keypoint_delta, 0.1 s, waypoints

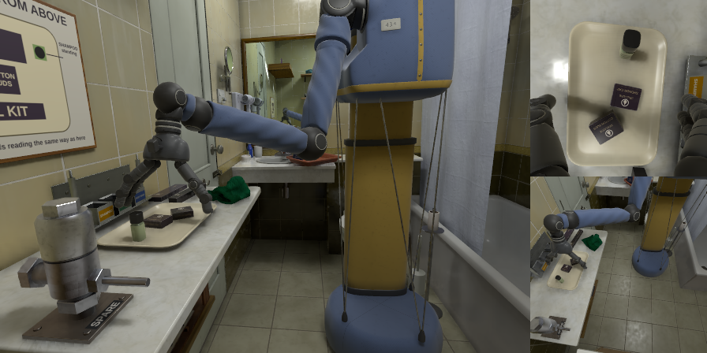R -253 210 673, -9 97 -21, -99 -6 16, 152, tips 0 -111 164, 15 108 166, -15 109 166. Base. Camera 254, -1 21 98, 100 4 0

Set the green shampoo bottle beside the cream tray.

R500498497499500496500500499t500513509i500489508m500487509 B500500500
